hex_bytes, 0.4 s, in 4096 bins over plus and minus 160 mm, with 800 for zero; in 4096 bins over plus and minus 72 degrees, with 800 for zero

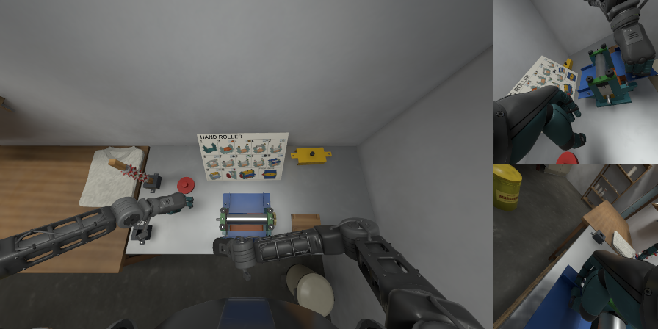R -85 806 -65, 13 98 15, -99 14 -7, 0, tips 18 38 107, 19 51 107, 7 45 63, -10 43 55. L -268 726 85, 1 100 0, -88 1 -47, 31, tips 16 -24 124, 24 -70 125, 6 -70 125, -10 -40 66. Base. Head 0 69. Camera 1722, 0 93 36, 100 0 0

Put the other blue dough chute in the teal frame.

7988018458028077FEFFF800800800800800800800800800800800800800800800800800800AD2800800800800800800800800800800800800800800800800800
